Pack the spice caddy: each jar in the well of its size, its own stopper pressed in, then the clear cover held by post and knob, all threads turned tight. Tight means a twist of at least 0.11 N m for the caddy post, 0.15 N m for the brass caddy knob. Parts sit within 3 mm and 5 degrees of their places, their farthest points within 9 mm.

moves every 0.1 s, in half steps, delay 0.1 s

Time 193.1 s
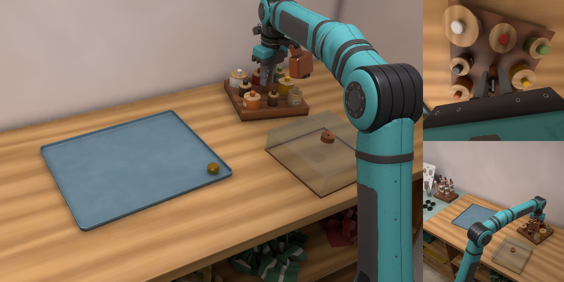C537 R551673562500600500586500550021

hold
hold
hold
hold
R501502497500502500512
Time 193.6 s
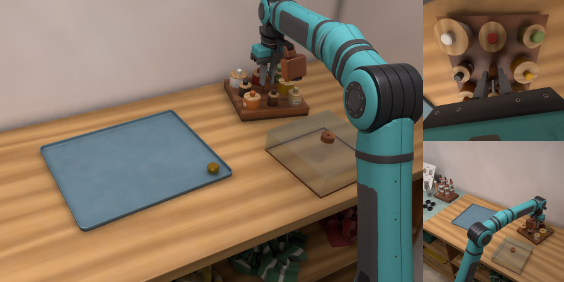C537 R551673562500600500591500542021

hold
hold
hold
R501496497500476500500
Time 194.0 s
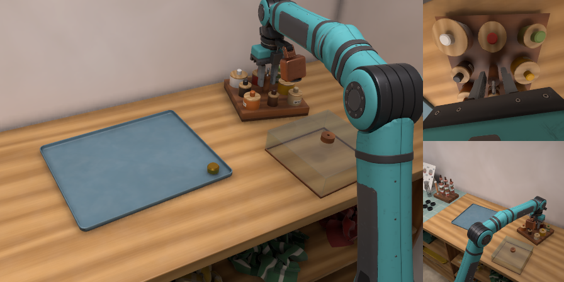C537 R551674562500600500591500541033

R501496497500434500500
R501498497500394500500
R502498499500370500500
R502498499500362500500
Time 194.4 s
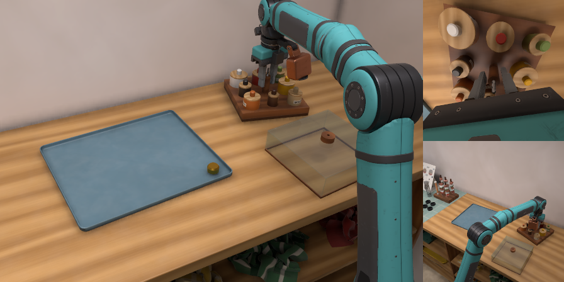C537 R551674562500600500577500564033

R502496499500360500500
R501496497500358500500
R501496497500358500500
R501498497500358500500
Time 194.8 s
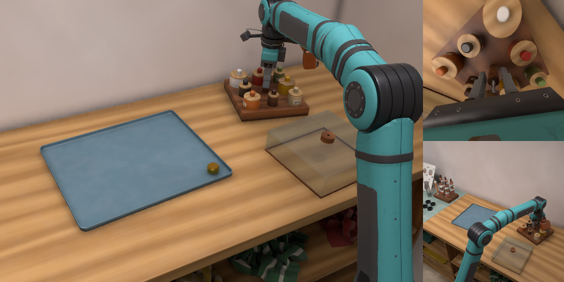C537 R551674562500600500510500599033

R501498497500360500500
R501498497501360502500
R501496497501360502500
R502496499501358502500
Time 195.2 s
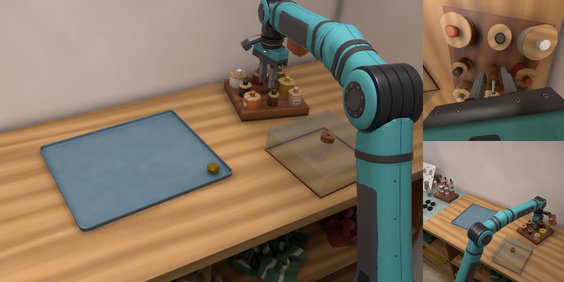C537 R551674562500600499437501577033

R502496499503358501500
R500498500503358501500
R501498497500360500500
R501498497500360500500
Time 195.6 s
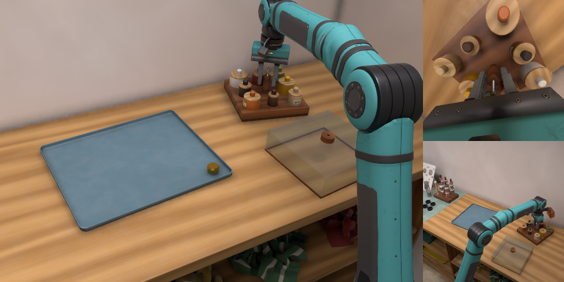C537 R551674562500600500400500510033

R501498497500360500500
R502498499500358500500
R502496499500358500500
R502498499500358500500
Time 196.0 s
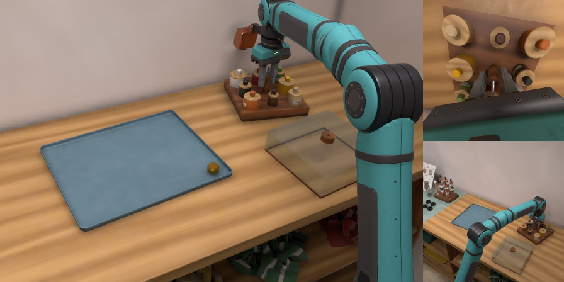C537 R551674562500600500423500437033

R501498497498360501500
R501498497498360501500
R501496497498360501500
R500496500500358500500
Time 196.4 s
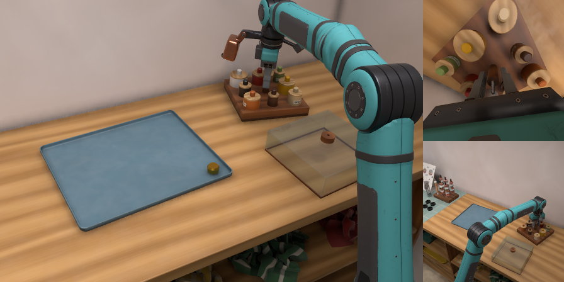C537 R551674562500600500490500400033

R500496500500358500500
R502498499500358500500
R501498497500358500500
R501498497500360500500
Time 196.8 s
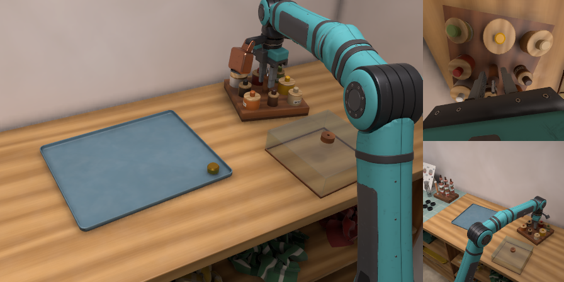C537 R551674562500600500564500423033

R501496497500360500500
R501496497500382500500
R502498499500424500500
hold
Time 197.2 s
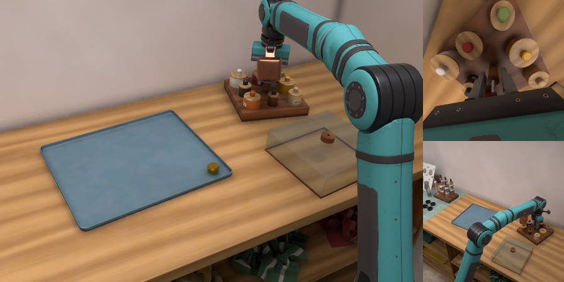C537 R551674562500600500599500489033

hold
R501498497499498498467
R501496497
hold
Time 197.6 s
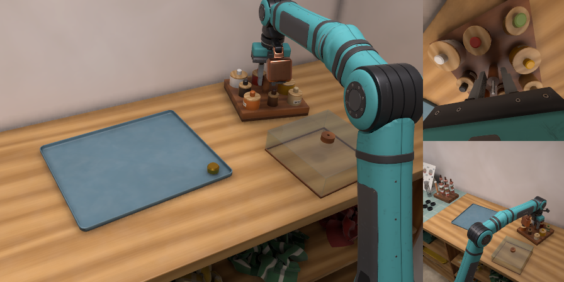C537 R551674562500600500600500504023

hold
R501496497500524500500
R501496497500566500500
R501496497500606500500
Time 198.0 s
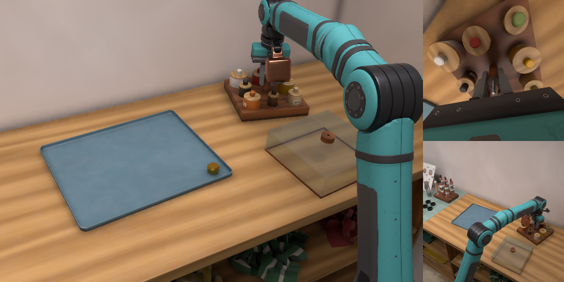C537 R551674562500600500600500499021

R501496497500630500500
R501496497500638500500
R501496497500640500500
R501496497500640500500
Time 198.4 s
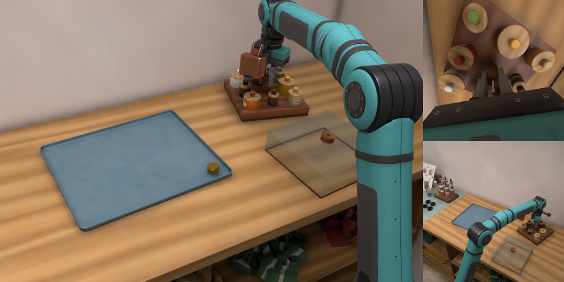C537 R551674562500600500576500435021

R501496497500640500500
R501496497500640500500
R501496497500642500500
R501496497500642500500
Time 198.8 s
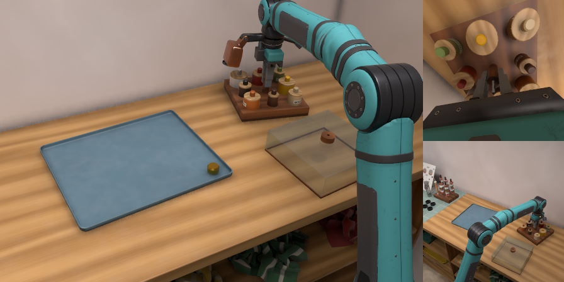C537 R551674562500600500508500400021

R501496497500642500500
R501496497500640500500
R501496497500640500500
R501496497500642500500
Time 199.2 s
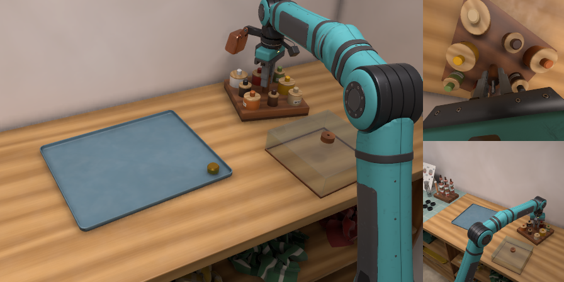C537 R551674562500600500435500424021

R501496497500642500500
R501496497500642500500
R501496497500640500500
R501496497500642500500
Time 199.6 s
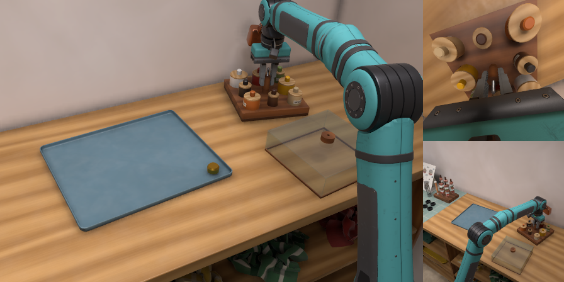C537 R551674562500600500400500502021

R501496497500642500500
R501496497500642500500
R501496497500640500500
R501496497500640500500
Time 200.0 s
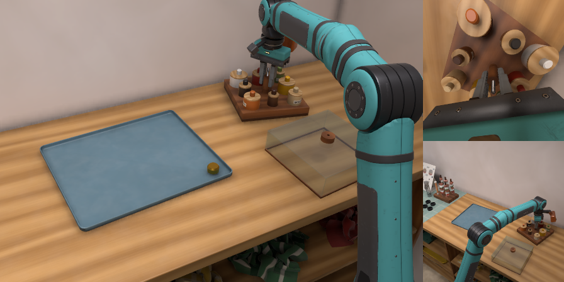C537 R551674562500600500424500565021

R501496497500640500500
R501496497500642500500
R501496497500642500500
R501496497500642500500
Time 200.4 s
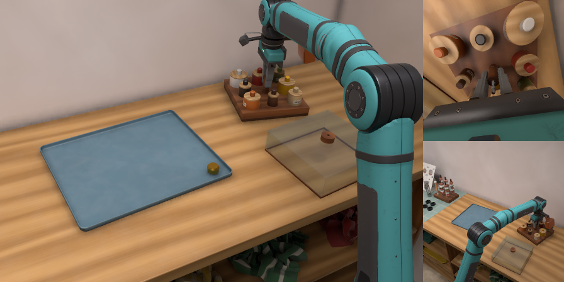C537 R551674562500600500502500600021

R501496497500642500500
R501496497500642500500
R501496497500640500500
R501494497500618500500
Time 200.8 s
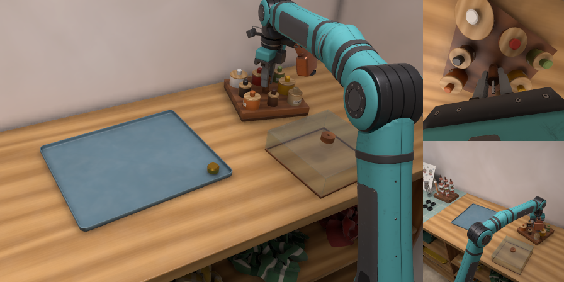C537 R551674562500600500566500575021

R501494497500576500500
hold
hold
hold
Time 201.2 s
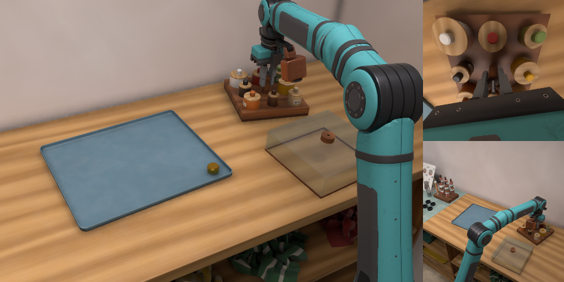C537 R551674562500600500591500542021

hold
R501494497500500500511
hold
hold
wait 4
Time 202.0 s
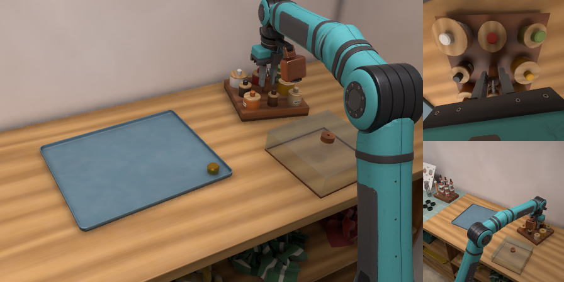C537 R551673562500600500591500541032

R500500500
R500500500500492500500
R502498499500456500500
R502498499500414500500
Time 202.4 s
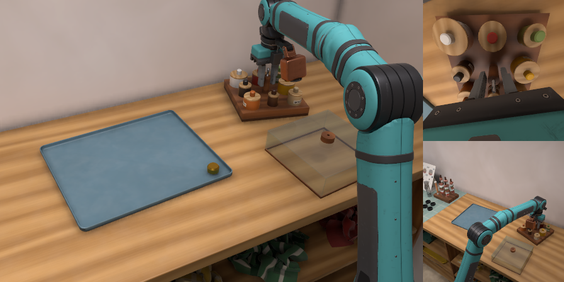C537 R551674562500600500591500542032

R501498497500380500500
R501498497500366500500
R501498497500360500500
R501496497500360500500
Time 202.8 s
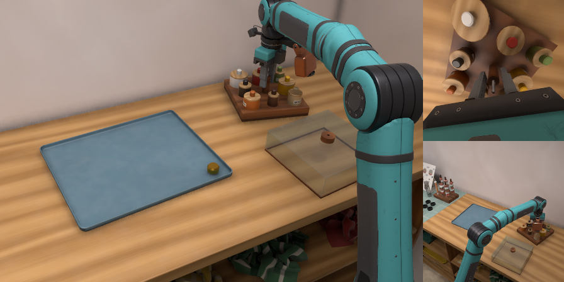C537 R551674562500600500556500583032

R502496499500358500500
R499496498500358500500
R499498498500358500500
R501498497501360502500
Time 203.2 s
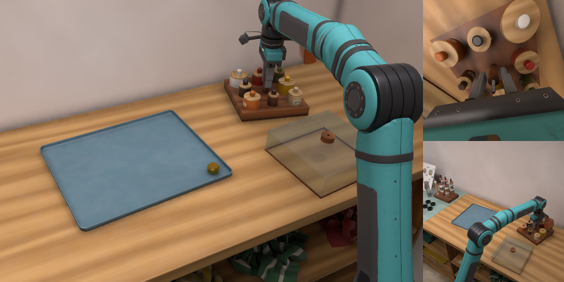C537 R551674562500600499481501598032

R502498499501360502500
R502496499501360502500
R502496499503358501500
R501498497502358499500
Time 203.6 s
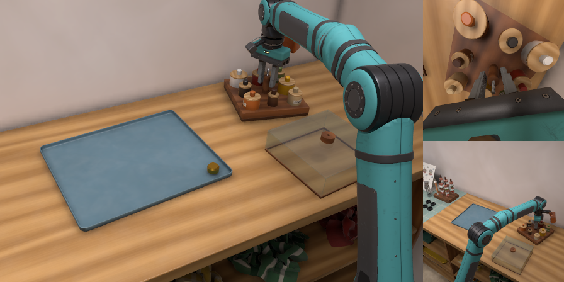C537 R551674562500600499417500556032

R501498497500358500500
R501498497500358500500
R502498499500360500500
R502496499501360502500
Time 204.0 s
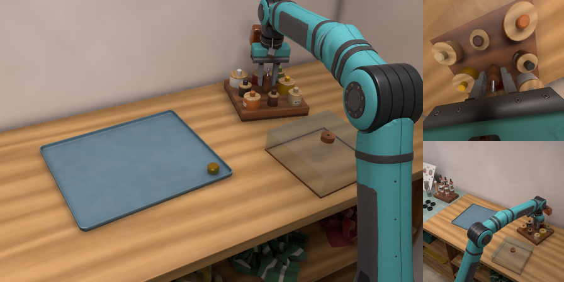C537 R551674562501600500402500480032

R501496497501360502500
R501496497500358500500
R501498497500358500500
R502498499500358500500
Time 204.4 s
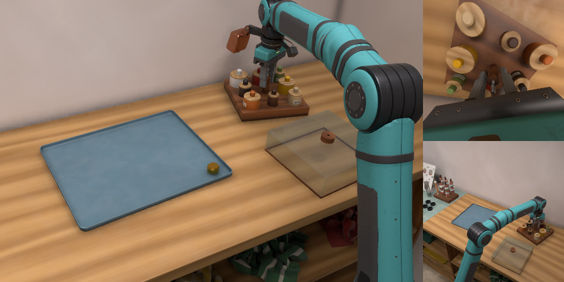C537 R551674562500600500444500417032

R502498499498360501500
R502498499498360501500
R501498497500360500500
R501498497500358500500
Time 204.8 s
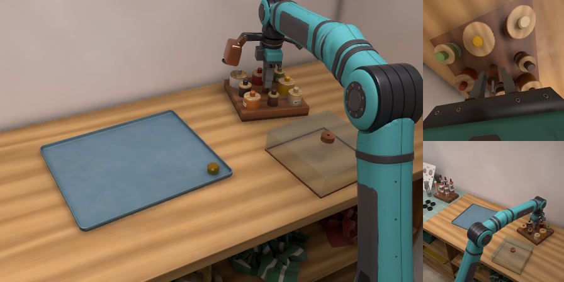C537 R551674562500600500520500402032

R501496497500358500500
R502496499499358498500
R500498500500360500500
R500498500500366500500
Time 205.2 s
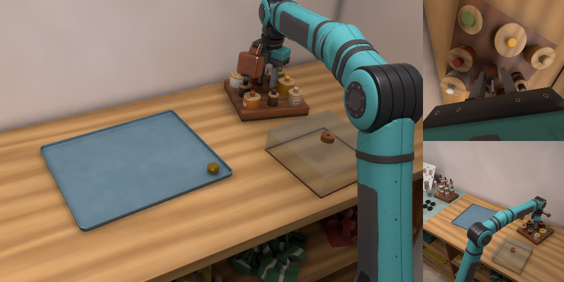C537 R551674562500600500583500445032

R499498498500402500500
hold
R501496497
R501496497500496500468
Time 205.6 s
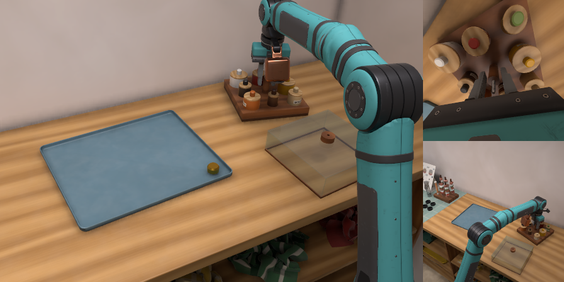C537 R551674562500600500600500502032

hold
R502498499500500500500
hold
R502498499500506500500
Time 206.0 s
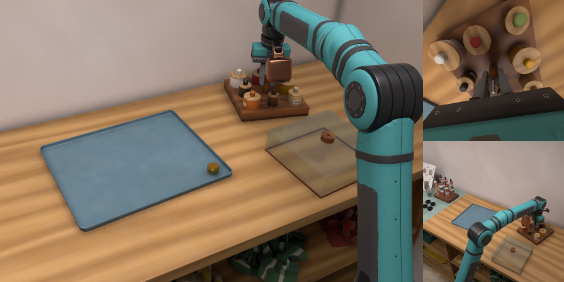C537 R551674562500600500600500504021

R502498499500544500500
R501498497500586500500
R501498497500620500500
R501498497500634500500
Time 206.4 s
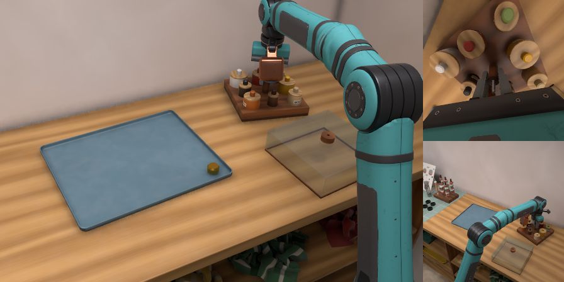C537 R551674562500600500597500478021

R501498497500640500500
R501498497500642500500
R501498497500642500500
R501498497500642500500
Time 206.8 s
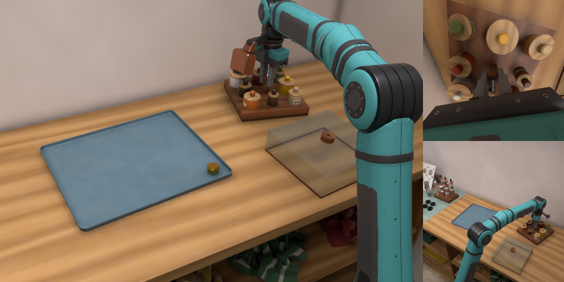C537 R551674562500600500554500416021

R501498497500640500500
R501498497500640500500
R501498497500640500500
R501498497500642500500
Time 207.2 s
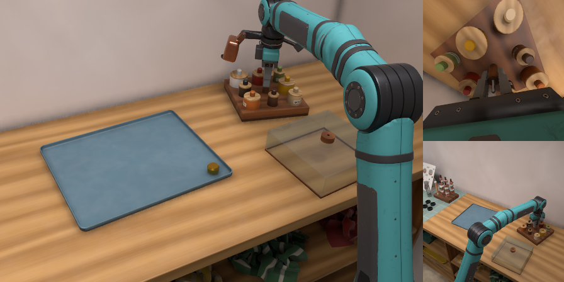C537 R551674562500600500479500402021

R501496497500642500500
R503496496500642500500
R503496496500642500500
R501496497500642500500
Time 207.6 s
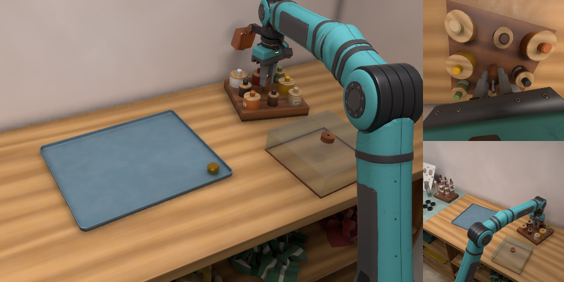C537 R551674562500600500416500446021

R501496497500640500500
R501496497500640500500
R501496497500640500500
R501496497500642500500
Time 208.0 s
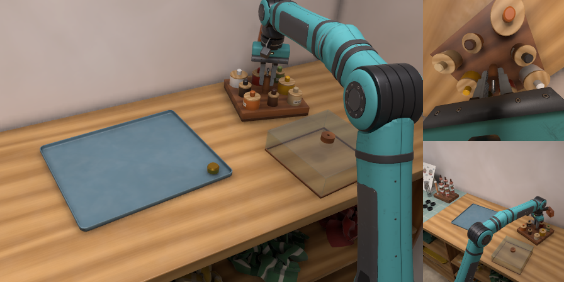C537 R551674562500600500402500521021

R501496497500642500500
R501496497500642500500
R501496497500642500500
R501496497500642500500
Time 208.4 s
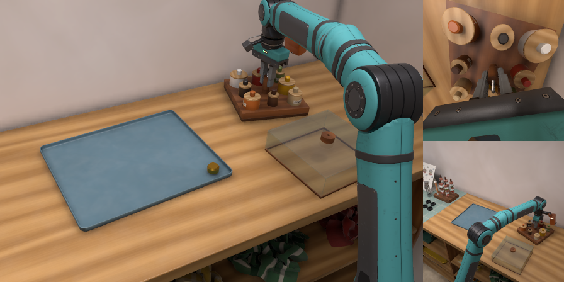C537 R551674562500600500446500584021

R501496497500640500500
R501496497500640500500
R501496497500640500500
R501496497500642500500
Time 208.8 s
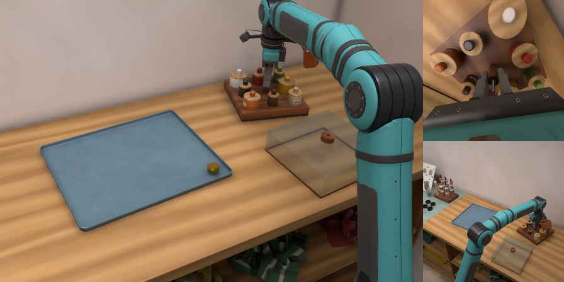C537 R551674562500600500522500598021

R499496498500642500500
R499496498500634500500
R499496498500598500500
hold
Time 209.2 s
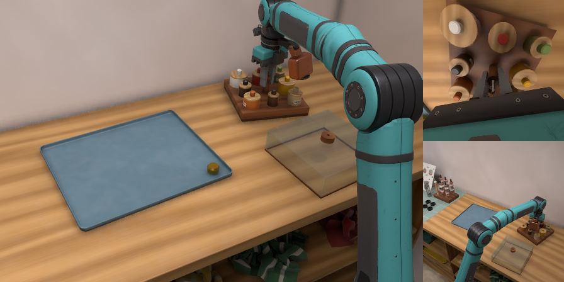C537 R551674562500600500583500555021

hold
hold
hold
hold
R501496497500500500512
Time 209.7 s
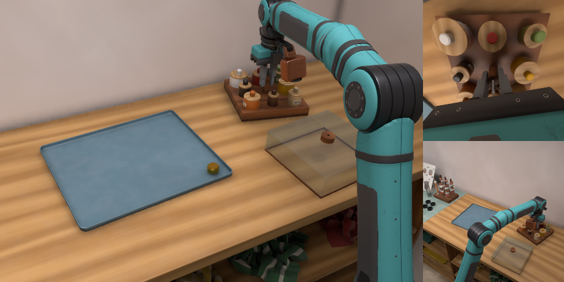C537 R551674562500600500591500542021

hold
hold
R502498499
R502498499500476500500
R502498499500436500500
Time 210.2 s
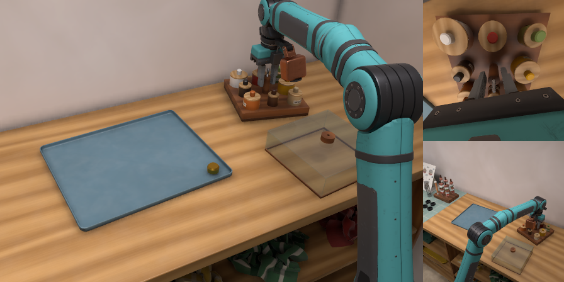C537 R551674562500600500591500541033

R502496499500394500500
R501496497501370502500
R501496497501362502500
R501498497500360500500
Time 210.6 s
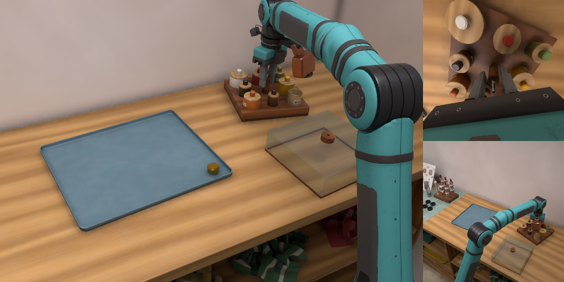C537 R551674562500600500563500577033

R501498497502360499500
R500498500502358499500
R499498498500358500500
R501496497500358500500
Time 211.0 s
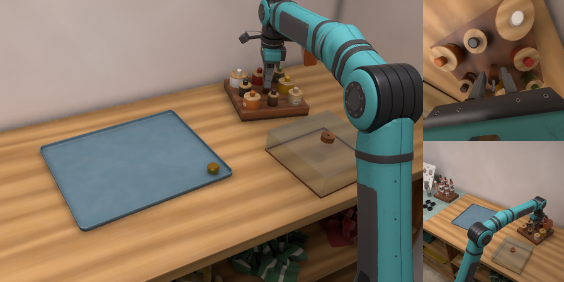C537 R551674562500600500491500600033

R501498497500360500500
R502496499501360502500
R502496499501360502500
R502498499501358502500
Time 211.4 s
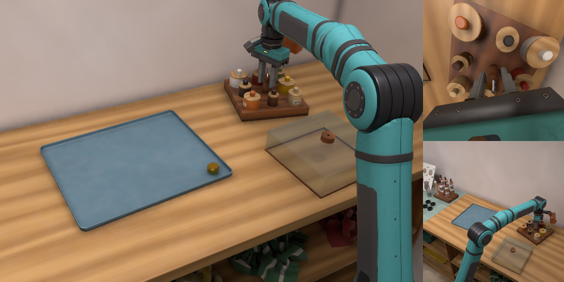C537 R551674562500600499423501564033

R501498497501358502500
R501498497500358500500
R501496497500358500500
R502498499500360500500
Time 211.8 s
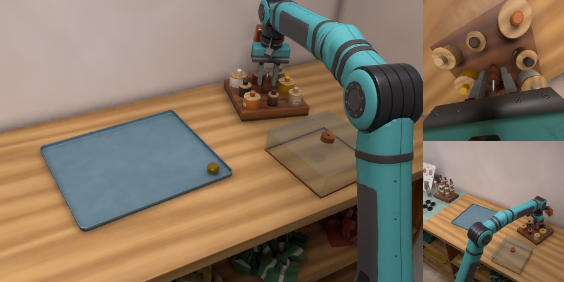C537 R551674562500600500402500480033

R502498499501360502500
R502498499501360502500
R501496497501358502500
R501496497500358500500
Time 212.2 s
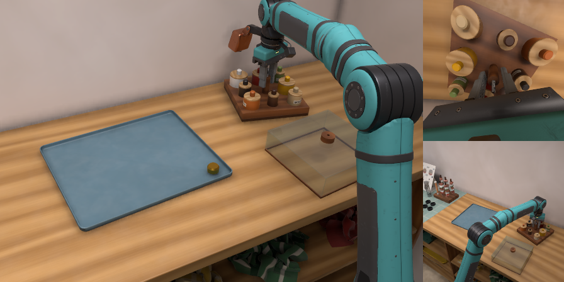C537 R551674562500600500444500417033

R501496497500358500500
R502498499500360500500
R502498499500360500500
R502498499500360500500
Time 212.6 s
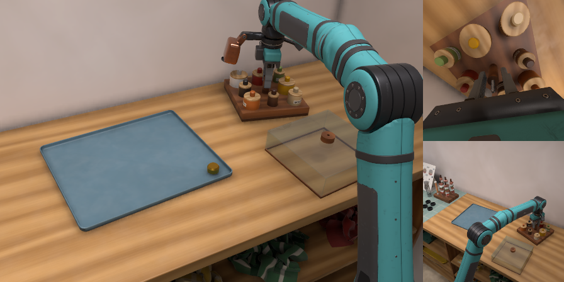C537 R551674562500600500510500401033

R499498498500358500500
R499498498499358498500
R501498497499358498500
R501496497499358498500
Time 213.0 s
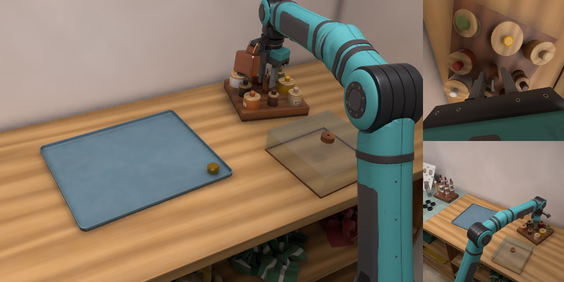C537 R551674562500600501578501437033

R501496497500382500500
R502496499500424500500
hold
hold
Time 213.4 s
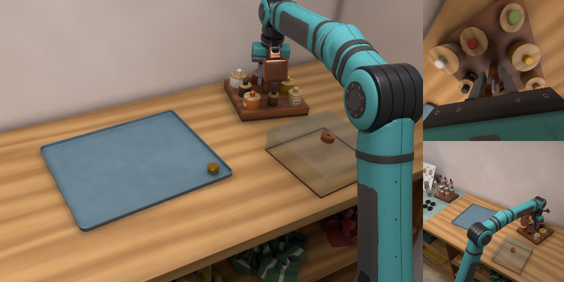C537 R551674562500600500600500500033

R501498497500498500467
hold
hold
hold
